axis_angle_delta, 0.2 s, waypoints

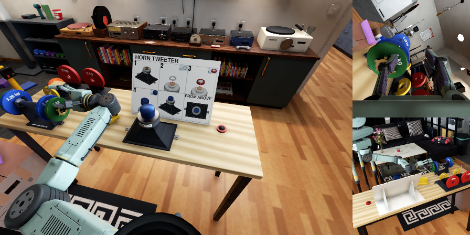R 876 303 972, 50 87 0, 40 -23 89, 66. Base. Camera 234 -24 1350, 69 -21 -70, -30 -96 0

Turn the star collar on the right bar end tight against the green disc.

position: 2.6 -1.5 -1.1; rotation: 0.31 -0.26 -0.92 0.3; gripper: 6.6
base: 0.0 0.0 0.0
